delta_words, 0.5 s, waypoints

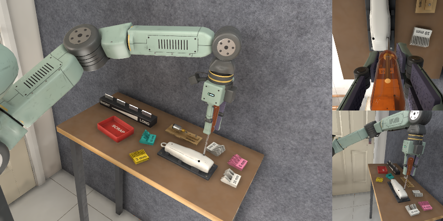R 170 450 631, 2 100 0, 54 -1 84, 25. Camera 1406, 5 55 84, 100 -9 0

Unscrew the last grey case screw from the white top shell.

R right 1 away 1 cw 53 close 9
